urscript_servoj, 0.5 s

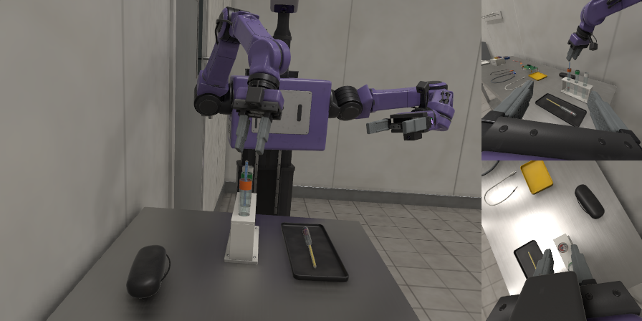R joints 148 -12 5 78 0 -54 61, 655 -175 238, 44 -22 -87, -44 -90 0, 33. L joints 143 78 33 117 17 -33 82, 525 185 269, 47 -88 -10, -88 -45 -18, 94. Torso joints 693. Camera 1459 -286 397, -97 11 -23, 10 99 5
servoj([2.5849, -0.2179, 0.0943, 1.3615, -0.0025, -0.9412, 1.0645]) # right
rq_move(165) # right
servoj([2.4997, 1.3672, 0.5808, 2.0477, 0.2992, -0.5692, 1.4363]) # left
rq_move(0) # left
set_torso([0.693])

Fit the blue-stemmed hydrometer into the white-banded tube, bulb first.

servoj([2.4875, -0.2238, 0.0607, 1.3345, -0.0321, -0.8565, 1.0490]) # right
servoj([2.5005, 1.3681, 0.5803, 2.0481, 0.2985, -0.5696, 1.4368]) # left
